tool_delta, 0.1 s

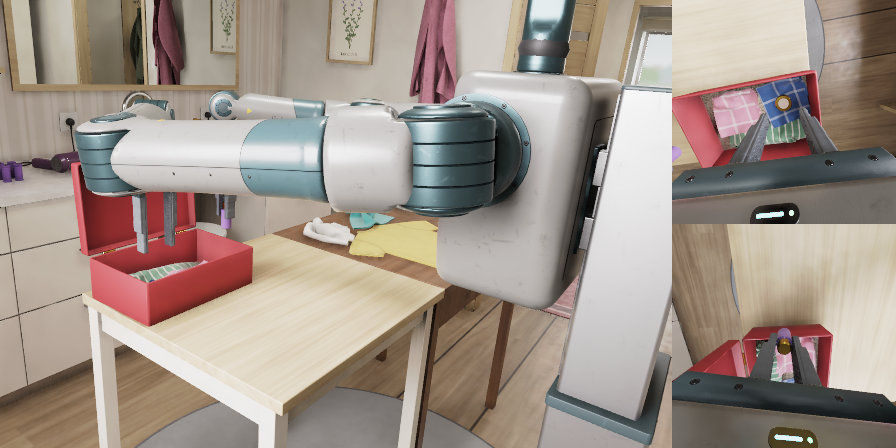R -250 378 1255, 0 100 0, 69 0 -72, 25. L -350 389 1037, 0 100 0, -60 0 -80, 54. Base. Camera 534, 2 30 95, 100 -7 0

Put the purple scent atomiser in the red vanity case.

R475506504500500481495 L500500500 B500500500
